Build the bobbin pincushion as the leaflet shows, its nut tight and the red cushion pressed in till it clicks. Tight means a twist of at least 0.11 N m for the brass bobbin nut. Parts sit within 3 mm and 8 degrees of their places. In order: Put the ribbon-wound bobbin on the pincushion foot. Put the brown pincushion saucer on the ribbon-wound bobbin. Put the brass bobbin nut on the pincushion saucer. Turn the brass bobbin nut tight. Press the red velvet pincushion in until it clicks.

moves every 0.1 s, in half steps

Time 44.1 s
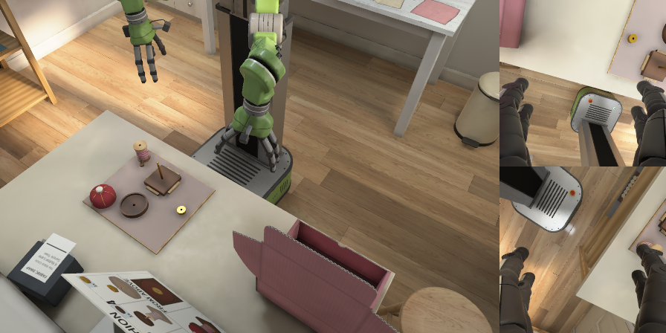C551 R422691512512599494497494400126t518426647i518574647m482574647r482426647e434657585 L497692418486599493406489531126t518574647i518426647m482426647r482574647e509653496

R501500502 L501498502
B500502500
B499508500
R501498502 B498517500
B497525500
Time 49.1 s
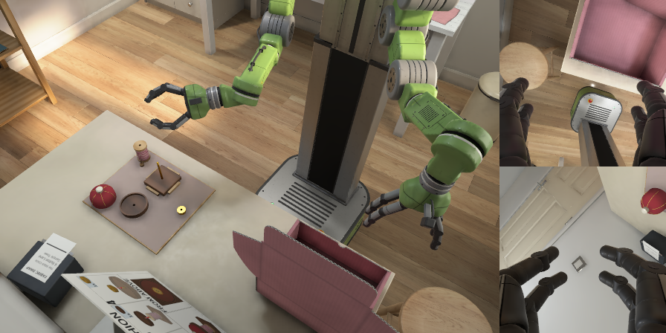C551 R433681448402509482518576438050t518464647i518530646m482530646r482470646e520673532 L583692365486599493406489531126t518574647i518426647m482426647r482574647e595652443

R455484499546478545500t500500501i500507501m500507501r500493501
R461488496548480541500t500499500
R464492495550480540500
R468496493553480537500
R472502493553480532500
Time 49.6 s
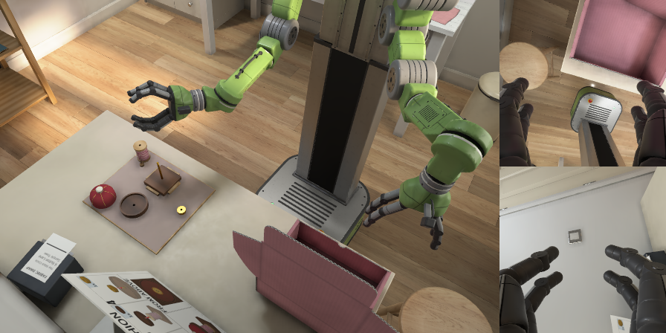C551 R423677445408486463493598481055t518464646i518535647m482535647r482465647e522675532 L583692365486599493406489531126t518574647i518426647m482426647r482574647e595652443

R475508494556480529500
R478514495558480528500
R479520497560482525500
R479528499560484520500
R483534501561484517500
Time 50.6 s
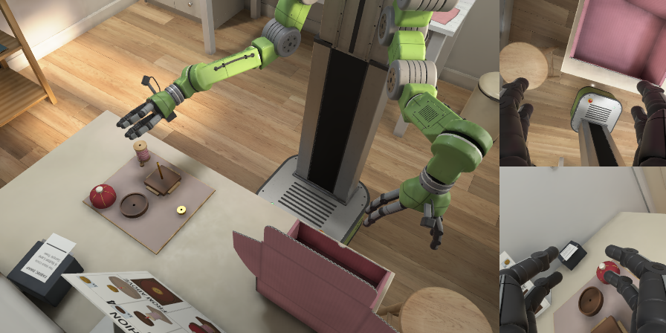C551 R414696445426518435455559567056t518464646i518535647m482535647r482465647e523678529 L583692365486599493406489531126t518574647i518426647m482426647r482574647e595652443

R491552528561490502500e489490492
R492552530560492500500
R496544529553492499500
R498538528546494498500
R499532527537496498500
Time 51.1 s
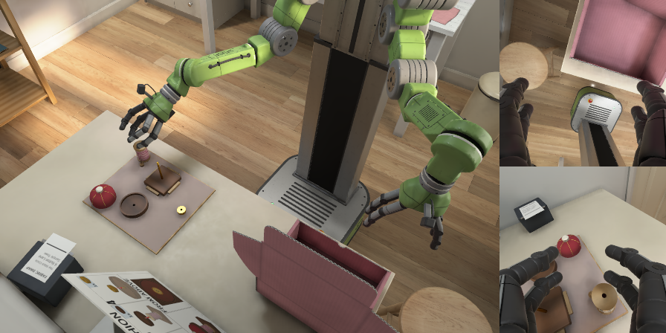C551 R412711453431550448448515584056t518464646i518535647m482535647r482464647e521676527 L583692365486599493406489531126t518574647i518426647m482426647r482574647e595652443

R501526521530496499500
R501518517526498499500
R501514515521498499500
hold
R500502504
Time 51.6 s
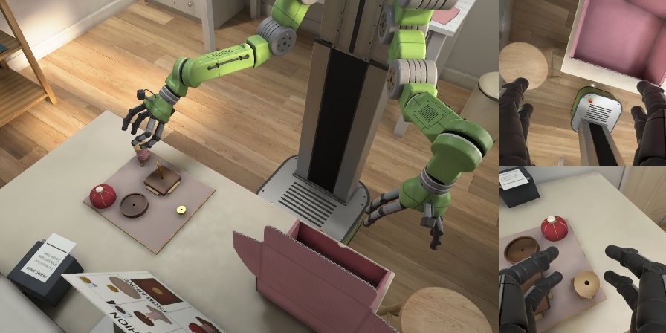C551 R412715457432559456446500584056t518464646i518535647m482535647r482464647e519676526 L583692365486599493406489531126t518574647i518426647m482426647r482574647e595652443

R501500502
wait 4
R501498502
hold
hold
hold
R499520507
R496542511
R497546508
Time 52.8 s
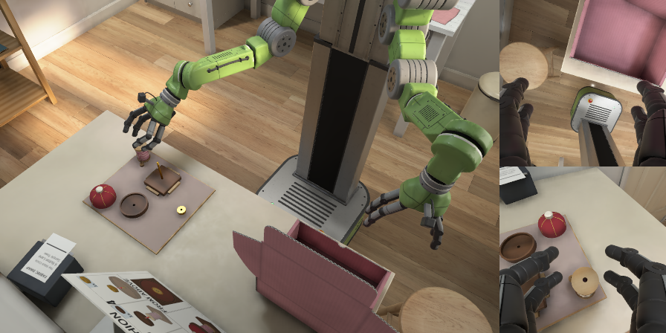C551 R412720458432559456446500584056t518464646i518535647m482535647r482464647e519676526 L583692365486599493406489531126t518574647i518426647m482426647r482574647e595652443

R500540504
R500528504
R502520504
hold
hold
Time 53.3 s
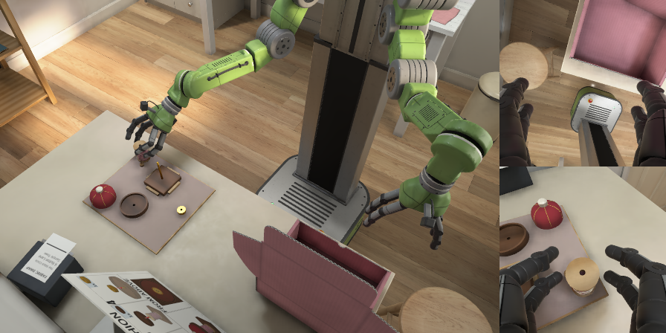C551 R411727459432559456446500584056t518464646i518535647m482535647r482464647e519678526 L583692365486599493406489531126t518574647i518426647m482426647r482574647e595652443

hold
R501500502t500505500i500494500m500494500r500506500
Rt500511500i500489500m500489500r500511500
Rt500512500i500488500m500488500r500512500
Rt500511500i500489500m500489500r500511500
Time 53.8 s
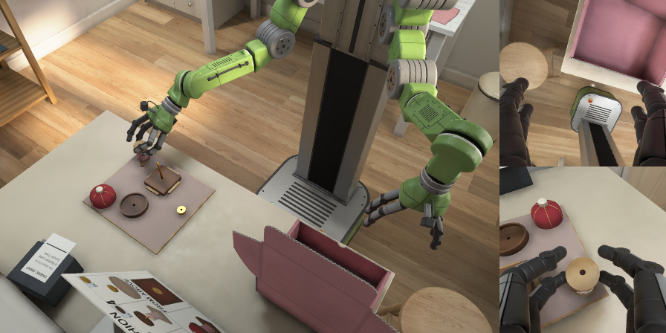C551 R411727459432559456446500584034t518475646i518525647m482525647r482475647e519678526 L583692365486599493406489531126t518574647i518426647m482426647r482574647e595652443

Rt500509497i500487496m500487496r500514496
Rt500520492i500470487m500470487r500530487
Rt500527486i500461477m500457475r500543475
Rt500518491i500474485m500461479r500539479
R501492502t500488506i500518509m500498501r500501501
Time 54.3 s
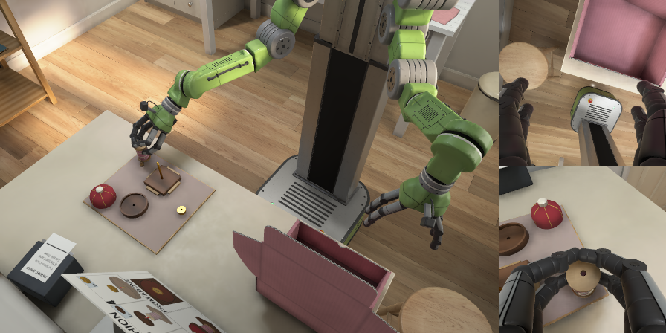C551 R411727459432559456446500584000t518492641i518501638m482522646r482479646e519678526 L583692365486599493406489531126t518574647i518426647m482426647r482574647e595652443

R501478502t500487506i500520509r500501501
R502454499i500518507r500502501
R506426493t500496501m500495499r500504500
R515412480
R525414464500502500500m500494499r500505499
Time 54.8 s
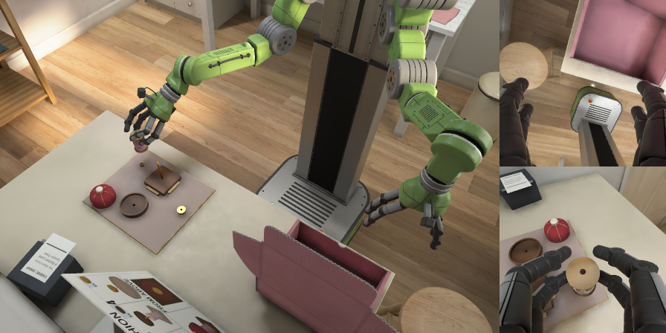C551 R414711455432559456446500584025t518479646i518520646m482523647r482477648e520675527 L583692365486599493406489531126t518574647i518426647m482426647r482574647e595652443

R531430450t500501500i500499500r500506498
R536450441500502500500i500499500m500493498
R537468443500502500500r500507498
R531482450m500492498r500507498
R524494462m500492498r500508498
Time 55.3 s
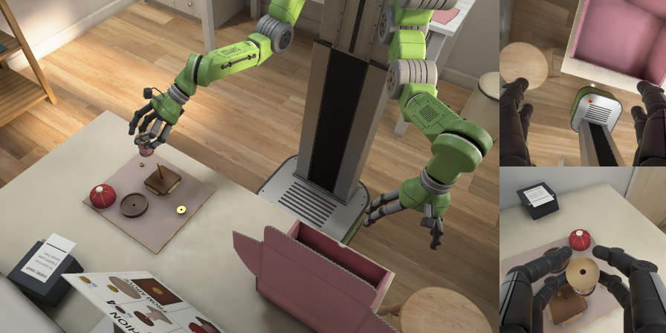C551 R423701441431559458448500585023t518480646i518520646m482523647r482477647e517673525 L583692365486599493406489531126t518574647i518426647m482426647r482574647e595652443

R517500474500500500500
R511502486m500491497r500509497
hold
R503500501m500490497r500510497
hold
Rr500511497
Rm500489496
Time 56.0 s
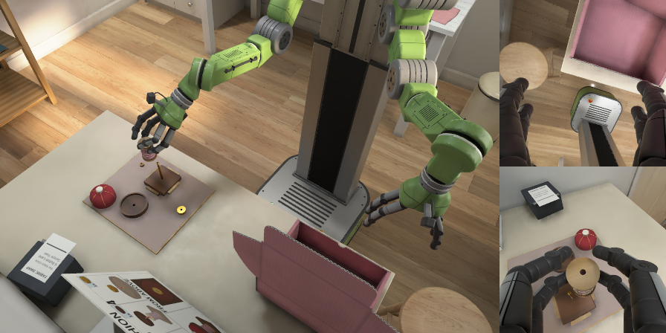C551 R425701438431559458448500585023t518480646i518520646m482522647r482477647e516673524 L583692365486599493406489531126t518574647i518426647m482426647r482574647e595652443

R504498500r500512497
R507498497m500488496
R509500496
R510500498m500487496r500513496
R510500498
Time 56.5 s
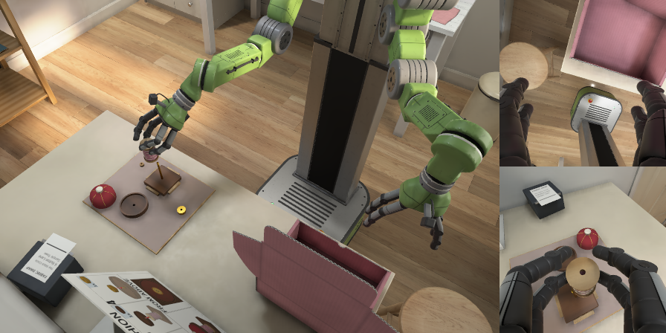C551 R426701437431559458448500585023t518480646i518520646m482522647r482477647e517673524 L583692365486599493406489531126t518574647i518426647m482426647r482574647e595652443

R509500496499500503500r500514496
R509500496m500486496
R509500496r500515495
R509500496
R510502498m500485495
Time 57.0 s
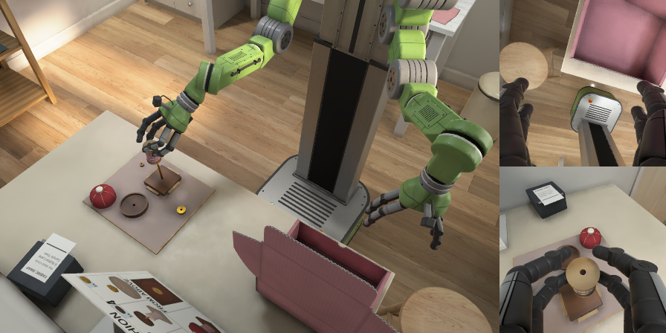C551 R429702435430558458448500585023t518480646i518520646m482522647r482478647e517673524 L583692365486599493406489531126t518574647i518426647m482426647r482574647e595652443

R510502498r500515495
R510504498m500484495r500516495
R505506497
R504508498m500483495
R503508501r500517494
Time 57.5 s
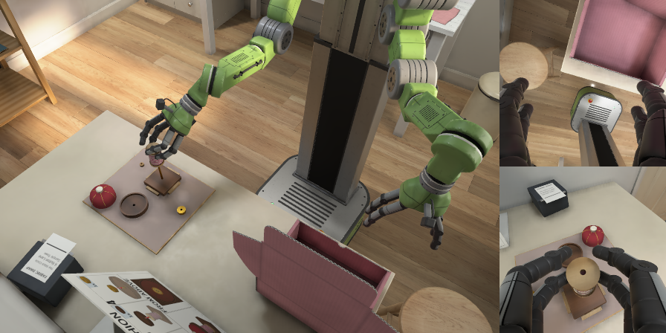C551 R430703434430558458448500585023t518480646i518520646m482522647r482478647e517673524 L583692365486599493406489531126t518574647i518426647m482426647r482574647e595652443

R501508502
R501510502498500501500m500482494
R501508502r500518494
hold
R499500503m500481493
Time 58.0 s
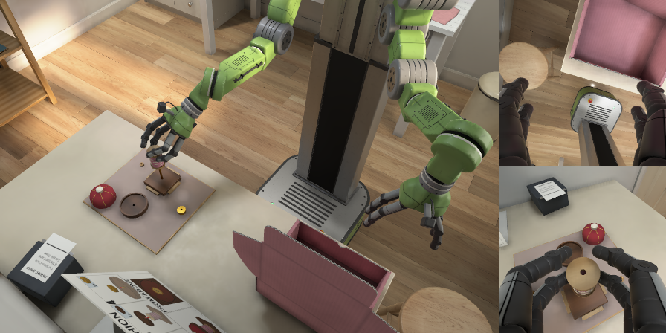C551 R431706434430558458448500585023t518480646i518520646m482522647r482478647e517674525 L583692365486599493406489531126t518574647i518426647m482426647r482574647e595652443

hold
Rm500480493r500519493
R501500502
R501514502r500520493
R501532502m500480493
R502540504m500479493
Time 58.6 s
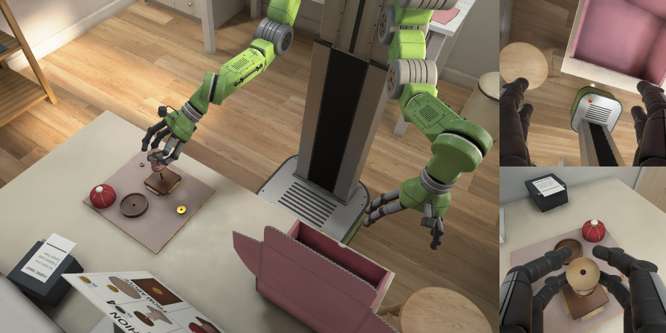C551 R431711434430558458448500585023t518480646i518520646m482522647r482478647e517675525 L583692365486599493406489531126t518574647i518426647m482426647r482574647e595652443

R502540504
R501538502m500479492r500521492
R501536502m500478492
R501530502
R502524504r500522492
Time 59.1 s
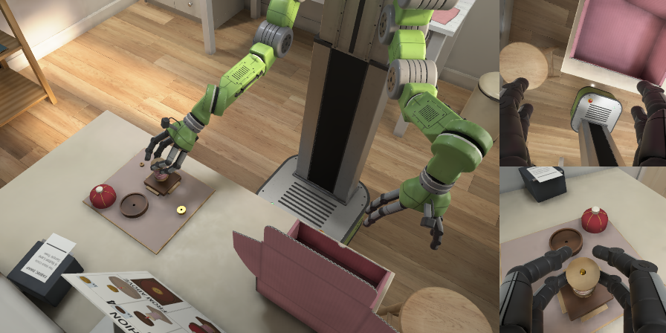C551 R431720434430558458448500585023t518480646i518520646m482522647r482478647e517677525 L583692365486599493406489531126t518574647i518426647m482426647r482574647e595652443

R501518502
R501514502m500477491
R501508502r500523492
hold
Rm500476491
Rr500523491
Rt500497500i500503500m500478491r500521492
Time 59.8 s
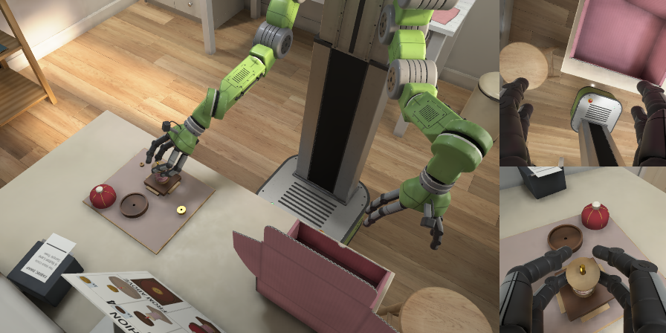C551 R431723434430558458448500585023t518480646i518520646m482522647r482478647e517677524 L583692365486599493406489531126t518574647i518426647m482426647r482574647e595652443

Rt500491500i500509500m500484492r500515493
Rt500487500i500514500m500492494r500508494
Rm500494495r500506495
Rt500494500m500496496r500504496
Rt500498500m500498498r500502498
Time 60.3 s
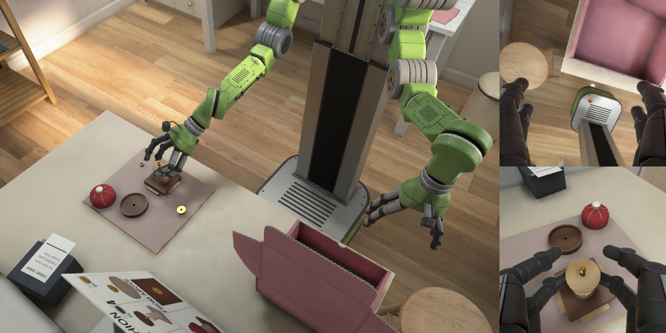C551 R431723434430558458448500585050t518467646i518533646m482523644r482477644e517677524 L583692365486599493406489531126t518574647i518426647m482426647r482574647e595652443

Rm500500499r500500499
Rm500501500r500498500
R502496504m500503501r500496501
R504482505m500505502r500495502
R507468506m500508502r500493502
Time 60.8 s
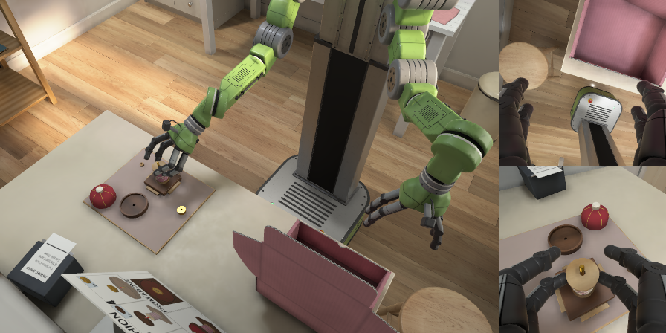C551 R431722435430558458448500585052t518466646i518534646m482526644r482473644e518677525 L583692365486599493406489531126t518574647i518426647m482426647r482574647e595652443

R507464506m500507502r500493502
R507470506
R504482503m500503501
R501494502
hold
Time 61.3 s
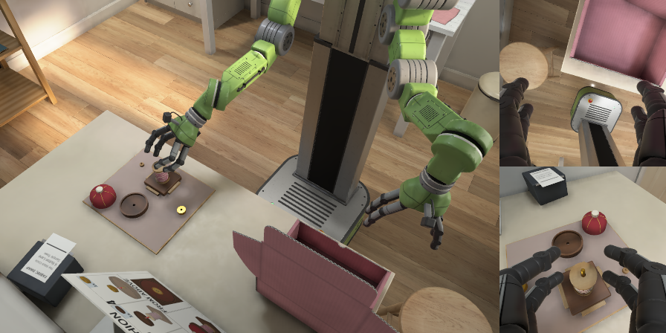C551 R432716435430558458448500585052t518466646i518534646m482534647r482466646e518676526 L583692365486599493406489531126t518574647i518426647m482426647r482574647e595652443

hold
R478490477502504495500t500495500i500505500m500505500r500495500
R455482451506508488500t500489500i500511500m500511500r500489500
R440486433508510485500t500485500i500515500m500515500r500484500
R438502430509512482500t500483500i500517500m500518500r500482500
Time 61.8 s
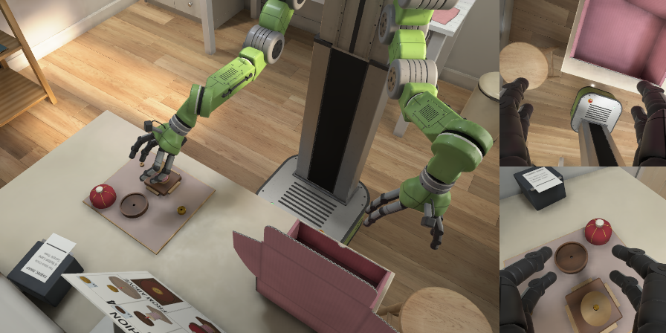C551 R422714424433565465453500588077t518453647i518546647m482546647r482454647e510674513 L583692365486599493406489531126t518574647i518426647m482426647r482574647e595652443

R442516434508514483500t500487500i500513500m500514500r500487500
R451526448506512484500t500493500i500508500
R465532463505508487500r500497500
R478532477505506491500
R488530488504504494500
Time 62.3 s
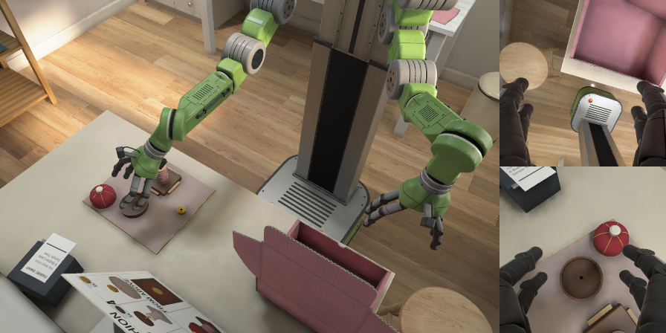C551 R412722412438575475462500592097t518443647i518557647m482557647r482444647e495667492 L583692365486599493406489531126t518574647i518426647m482426647r482574647e595652443

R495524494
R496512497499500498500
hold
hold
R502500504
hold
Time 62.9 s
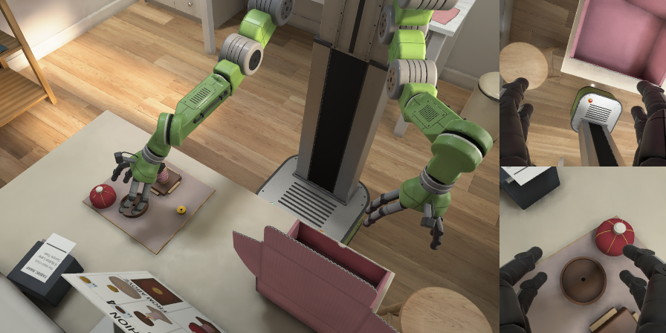C551 R411725411439575475462500592097t518443647i518557647m482557647r482443647e493666490 L583692365486599493406489531126t518574647i518426647m482426647r482574647e595652443

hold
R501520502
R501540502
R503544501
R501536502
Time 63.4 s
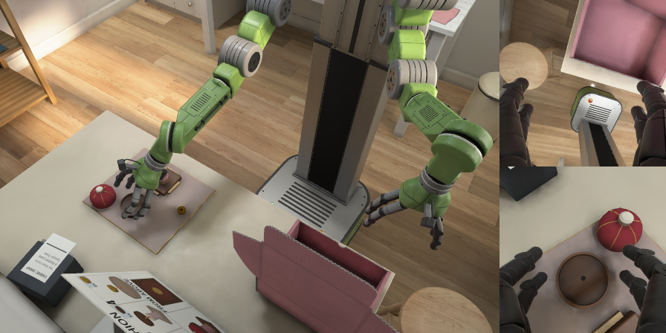C551 R411733411439576475462500592097t518443647i518557647m482557647r482443647e492667489 L583692365486599493406489531126t518574647i518426647m482426647r482574647e595652443

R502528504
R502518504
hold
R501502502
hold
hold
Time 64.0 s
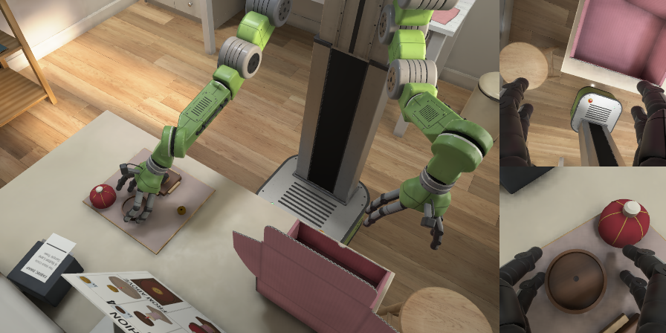C551 R412736411439575475462500592097t518443647i518557647m482557647r482443647e492668488 L583692365486599493406489531126t518574647i518426647m482426647r482574647e595652443

R505498496
R507498492
R507500492
R506500495
hold
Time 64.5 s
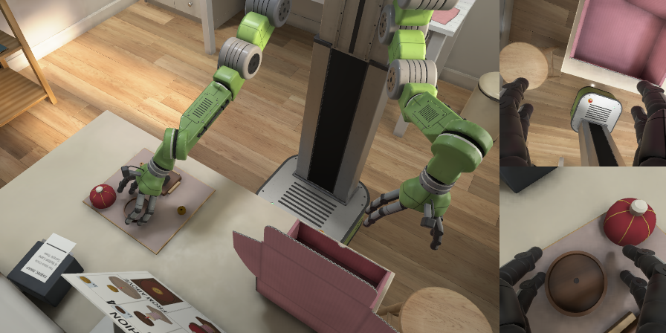C551 R413736409439575475462500592097t518443647i518557647m482557647r482443647e492667487 L583692365486599493406489531126t518574647i518426647m482426647r482574647e595652443

hold
hold
R505500497m500499500
R510498493
R511500495
R505500497
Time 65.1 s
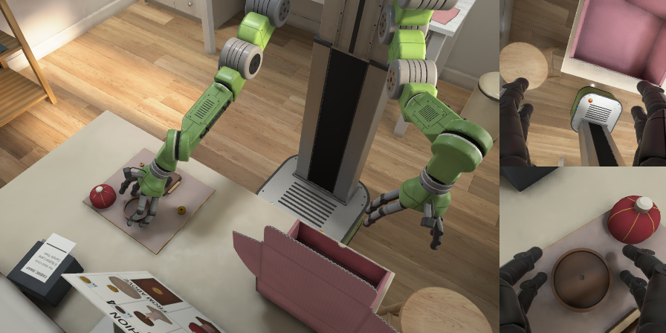C551 R415736408439575475462500592097t518443647i518557647m482557647r482444647e493667486 L583692365486599493406489531126t518574647i518426647m482426647r482574647e595652443

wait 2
R501500502
Rr500499500
Rt500503500i500498500m500497500r500502500
Rt500508500i500492500m500492500r500508500
Rt500511500i500489500m500488500r500512500
R501500502t500502500i500495500m500494500r500506500
Rt500514500i500478499m500477499r500523499
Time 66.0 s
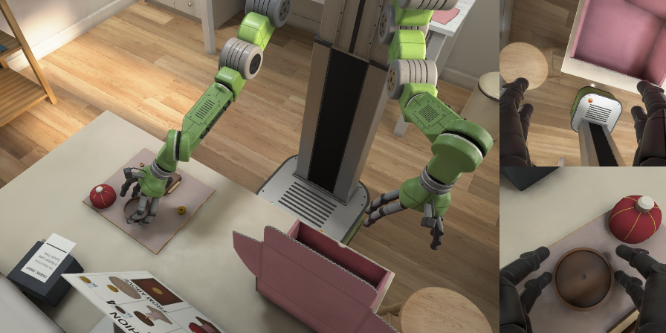C551 R415736408439575475462500592080t518452647i518548647m482549647r482451647e493667486 L583692365486599493406489531126t518574647i518426647m482426647r482574647e595652443

Rt500528495i500458491m500457491r500542491
Rt500538490i500448482m500446482r500554482
Rt500491501i500515501m500498500r500502500
Rt500476504i500534507m500499500r500501500
Rr500501500
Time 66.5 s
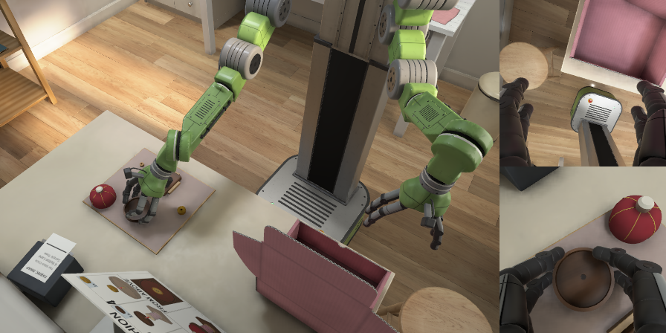C551 R415736408439575475462500592049t518464646i518529646m482547647r482454646e493667486 L583692365486599493406489531126t518574647i518426647m482426647r482574647e595652443

Ri500515501
hold
R499498503m500496500r500503500
R499488503
R499474503m500495500r500504500
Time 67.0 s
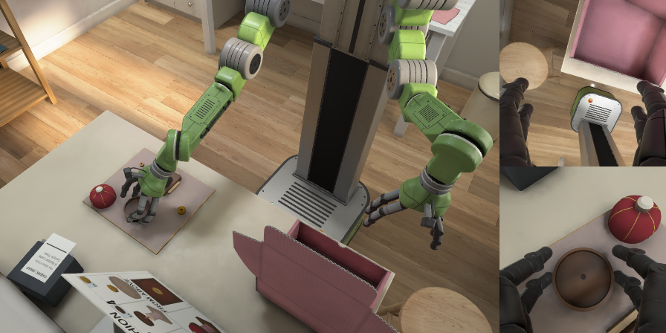C551 R415736408439576475462500592072t518456646i518544647m482547646r482453646e493667486 L583692365486599493406489531126t518574647i518426647m482426647r482574647e595652443

R501444502
R503420507500496500500m500494500r500505500
R511408519500490500500
R520412537500486500500m500494500
R528428555500482500500m500493500r500506501
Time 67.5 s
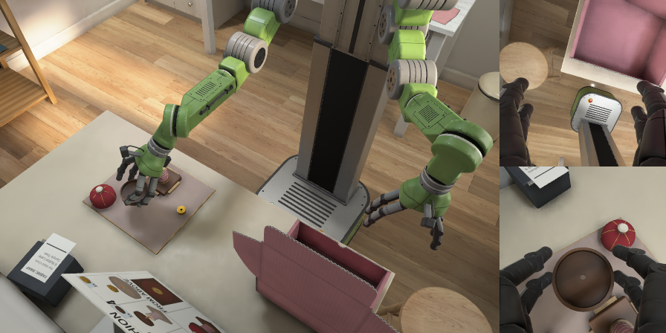C551 R417719410441575472457500590072t518456646i518544647m482546647r482453646e497667494 L583692365486599493406489531126t518574647i518426647m482426647r482574647e595652443

R537446569500482500500
R541466572500484500500m500493500r500507500
R536484567500486500500m500493500
R531500556502488499500r500508500
R526508545502492499500m500492500r500508500
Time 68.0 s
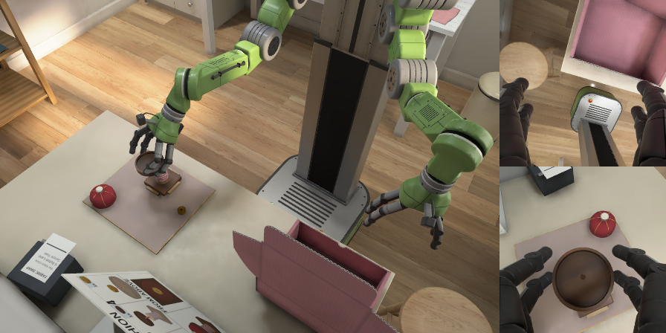C551 R427709429446575462443500582072t518456646i518544647m482546647r482454647e508670513 L583691365486599493406489531126t518574647i518426647m482426647r482574647e595652443

R517512532500496500500
R510512522500498500500
R505508511500498500500m500491500r500509500
R503502505
Rr500509499
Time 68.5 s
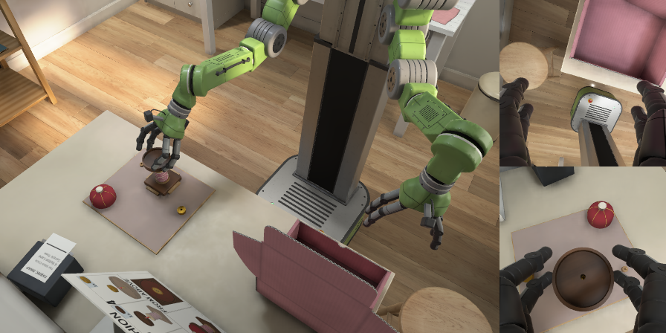C551 R430711433447575461441500580072t518456646i518544647m482546647r482454647e511671517 L583692365486599493406489531126t518574647i518426647m482426647r482574647e595652443

Rr500510499
Rm500490499
R501502502
R501508502r500510499
R501510502
R499508503m500489500
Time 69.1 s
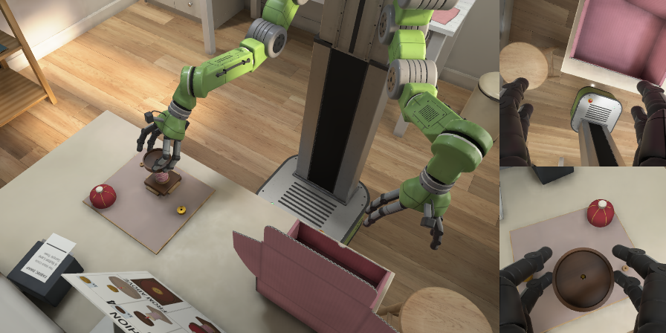C551 R430713433447576461441500581072t518456646i518544647m482546646r482454646e511671518 L583692365486599493406489531126t518574647i518426647m482426647r482574647e595652443

R499506503r500511500
R501508502
R501508502
R501508502m500488500r500512500
R501510502m500488499
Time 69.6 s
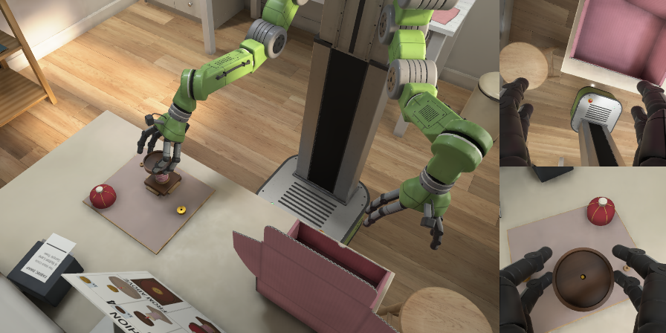C551 R430715433447575461441500581072t518456646i518544647m482546647r482454647e512672518 L583692365486599493406489531126t518574647i518426647m482426647r482574647e595652443

R501510502
R501508502m500487499
R501506502r500513499
R501504502
hold
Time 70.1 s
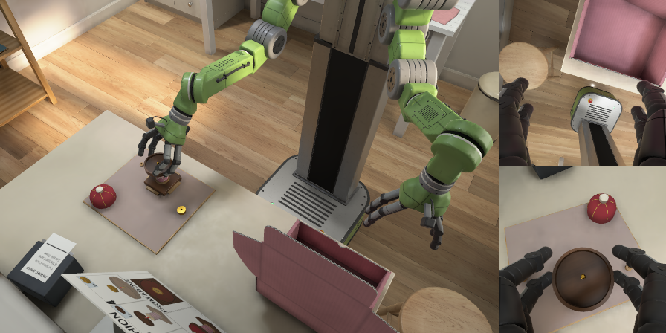C551 R430717433447575461441500581072t518456646i518544647m482546647r482454647e512672518 L583692365486599493406489531126t518574647i518426647m482426647r482574647e595652443

Rm500487499r500514499
hold
Rt500497501i500503500m500489500r500511500
Rt500491500i500509500m500496500r500505500
Rt500491500i500509500m500498501r500502501
Rm500500501r500501501
Ri500503500m500501501r500500501
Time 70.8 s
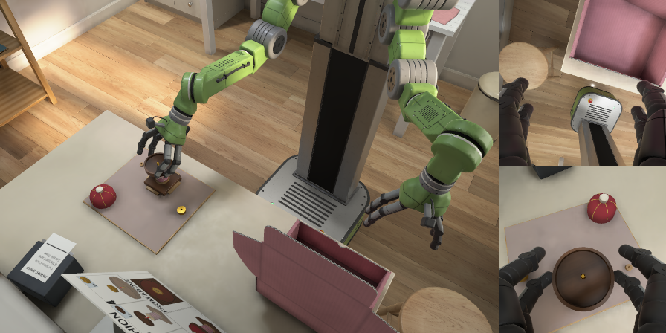C551 R430717433447576461441500581091t518446646i518553647m482548647r482453647e512672518 L583692365486599493406489531126t518574647i518426647m482426647r482574647e595652443

Rm500502500r500499500
Rm500502500r500498500
Rm500505499r500496499
Rm500505499r500495499
Rr500495499
hold
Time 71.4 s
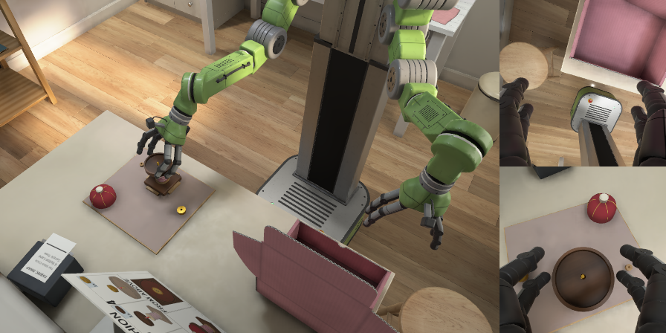C551 R430718433447575461441500581091t518446646i518554647m482553647r482447646e512672518 L583692365486599493406489531126t518574647i518426647m482426647r482574647e595652443

hold
R501496502m500501500
R504480505
R505464506
R505464506
R504470505
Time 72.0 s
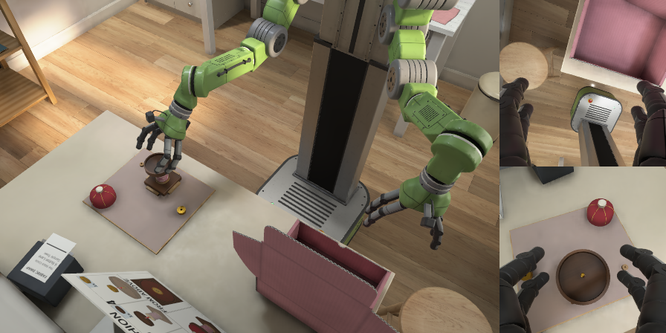C551 R430712434447575461441500581091t518446646i518554647m482554647r482446646e512671518 L583692365486599493406489531126t518574647i518426647m482426647r482574647e595652443

R504484503
hold
hold
hold
hold
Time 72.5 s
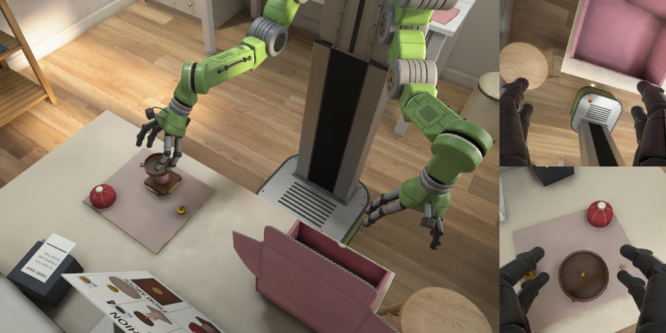C551 R431710434447576461441500581091t518446646i518554647m482554647r482446646e512671518 L583692365486599493406489531126t518574647i518426647m482426647r482574647e595652443

R514470482496492502500t500506500i500495500m500494500r500506500
R526444461494484505500t500512500i500490500m500489500r500512500
R538450440491476509500t500511500i500489500m500488500r500513500
R546476425489470510500t500507500i500489500m500488500r500512500
R545512423487468510500t500504500i500488500m500488500r500512500
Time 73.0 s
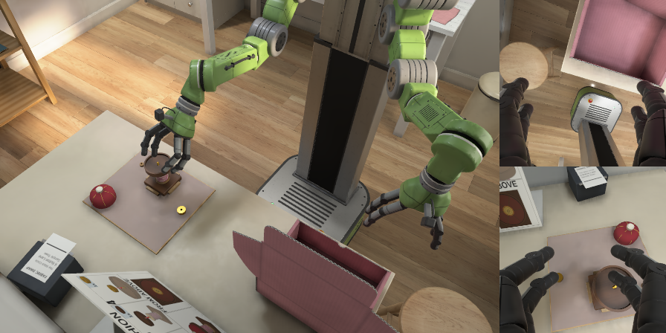C551 R439701421451570448428501570068t518458646i518542647m482541647r482460646e512670517 L583692365486599493406489531126t518574647i518426647m482426647r482574647e595652443

R541544432486468509500t500504500i500488500m500488500r500512500
R533566449486468509500t500507500i500488500m500488500r500511500
R528576465488472508500t500511500i500495500m500495500r500505500
R517572479490478507500t500512500i500495500m500496500r500504500
R512562488492482506500t500508498i500485496m500486496r500514496
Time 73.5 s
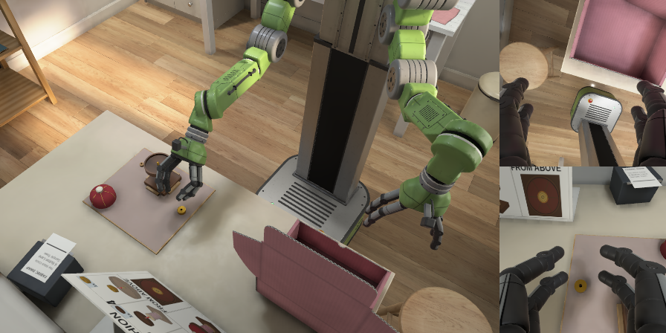C551 R447718407462560429412500547040t518472646i518528647m482527647r482473646e512675516 L583692365486599493406489531126t518574647i518426647m482426647r482574647e595652443

R506548495494488505500t500501500i500497500m500498500r500502500
R504534498496492502500t500504499i500495499m500495499r500504499
R503518501t500501501i500505502m500505502r500494502
Ri500504501m500504501
Rt500499501
